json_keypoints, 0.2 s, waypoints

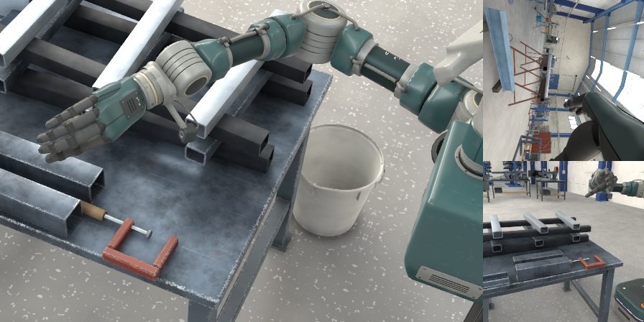R 659 209 1061, 82 43 -38, -29 89 36, 96, tips 15 -12 123, 21 106 124, 4 106 125, -13 107 122, -28 104 102. Camera 158 906 1923, 20 -66 -73, -92 -37 9
{"arm": {"points": [560.9, 157.3, 1106.7, 676.2, 157.1, 1039.9, 642.1, 259.9, 1081.4], "thumb": [15.0, -12.1, 123.1], "index": [21.1, 105.7, 124.2], "middle": [4.0, 106.4, 125.3], "ring": [-12.5, 106.7, 121.6], "little": [-28.2, 104.4, 102.2]}}

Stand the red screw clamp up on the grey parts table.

{"arm": {"points": [574.5, 157.2, 1089.5, 648.8, 134.8, 981.1, 641.0, 245.5, 1015.0], "thumb": [14.9, -12.0, 123.1], "ring": [-12.6, 106.7, 121.6]}}
